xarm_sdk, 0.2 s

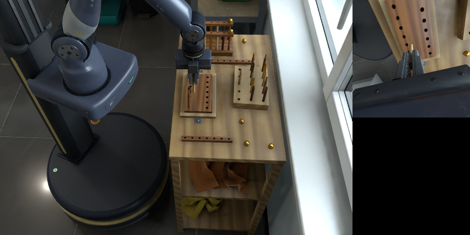R 391 154 107, 1 0 -100, 91 41 1, 8. Base. Camera 749 -577 992, -31 51 -80, 88 47 -4
arm.set_servo_cartesian([390.9, 153.8, 106.8, 179.5, 0.1, 114.4])
arm.set_gripper_position(60)
base.move(0.0, 0.0, 0.0)

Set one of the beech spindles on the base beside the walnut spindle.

arm.set_servo_cartesian([379.4, 147.2, 107.4, 179.8, 0.1, 114.4])
arm.set_gripper_position(0)
base.move(-0.1, 0.1, 0.0)
